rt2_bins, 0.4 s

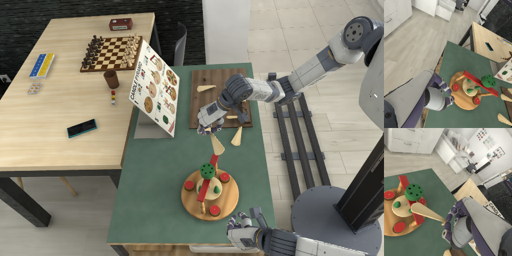R 580 -280 230, -1 -8 -100, 99 -12 0, 0, tips 17 37 106, 19 54 108, 6 44 64, -10 42 57, -22 41 52. L 621 37 194, -28 -77 -57, -91 3 41, 0, tips 15 -37 124, 16 -57 126, 6 -44 74, -10 -40 66, -22 -39 59. Base. Camera 810 367 1084, -16 -62 -77, -94 34 -9

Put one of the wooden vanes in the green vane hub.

0 159 201 141 142 156 185 255 128 128 128 128 128 128 128 128 128 128 128 128 128 128 128 128 128 128 128 128 128 255 128 128 128 128 128 128 128 128 128 128 128 128 128 128 128 128 128 128
